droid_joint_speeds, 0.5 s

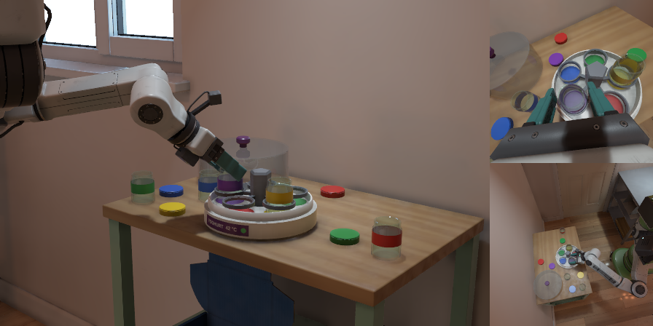R joints -70 72 91 123 -48 -58 145, 825 -20 107, 69 -28 -67, -38 -93 0, 60. Torso joints 378. Camera -212 -854 469, 77 59 -25, 61 -79 0

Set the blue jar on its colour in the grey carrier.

[-0.04, 0.08, -0.19, 0.01, -0.02, -0.26, -0.24, 0.28, -0.001]
